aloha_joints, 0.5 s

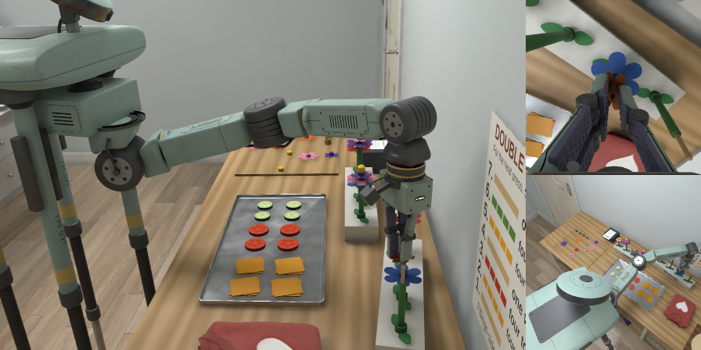R joints -20 104 87 51 81 101 103, 882 -69 954, 0 0 -100, 71 -71 0, 10. Torso joints 615. Base. Camera 1013 -916 1479, -39 83 -40, 92 40 -7
[-0.356, 1.816, 1.512, 0.890, 1.410, 1.770, 1.799, 0.08, 0.615, 0.000, 0.000, 0.000]

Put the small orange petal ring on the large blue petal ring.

[-0.346, 1.812, 1.515, 0.881, 1.416, 1.762, 1.800, 0.08, 0.615, 0.000, 0.000, 0.000]
